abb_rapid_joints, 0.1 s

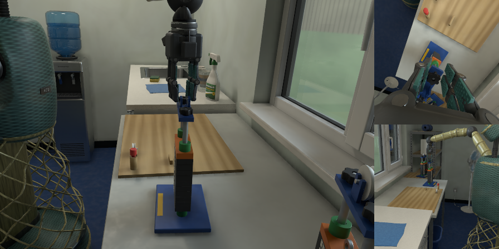R joints 139 21 24 74 -33 -73 72, 876 -285 317, 1 -1 -100, 83 56 1, 34. Torso joints 619. Base. Camera 1065 -972 494, -23 91 -35, 97 26 4
MoveAbsJ [139.0,21.2,23.9,74.5,-33.0,-73.0,72.0], vmax, fine, tool0;
g_MoveTo 33.6;
Set_torso [619.3];
Set_base [0.0,0.0,0.0];

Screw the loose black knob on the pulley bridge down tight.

MoveAbsJ [137.6,25.2,29.6,75.4,-39.2,-75.4,46.4], vmax, fine, tool0;
